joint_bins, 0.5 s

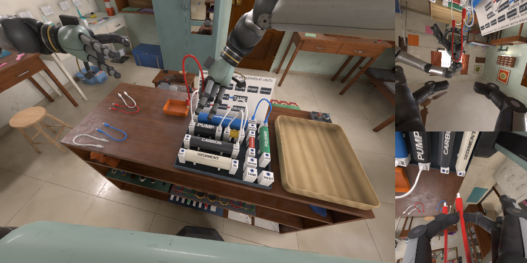R joints 122 21 -114 88 -44 52 -14, 536 40 1154, -23 50 -83, -96 -23 13, 2, tips 0 -12 130, 23 79 145, 0 7 131, -23 78 145. L joints 95 81 -77 105 -26 54 -3, 538 242 1312, 22 -96 -16, 97 22 -2, 42, tips 0 31 129, 23 -103 129, 0 -29 131, -23 -103 129. Torso joints 754. Base. Head 6 50. Camera 135 13 1475, 63 6 -78, 10 -100 0

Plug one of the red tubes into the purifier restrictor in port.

126 121 126 119 128 131 127 0 128 128 128 128 128 128 128 128 128 128 128 128 127 126 126 120 127 133 124 85 128 128 128 128 128 128 128 128 128 128 128 128 128 94 95 105 128 128
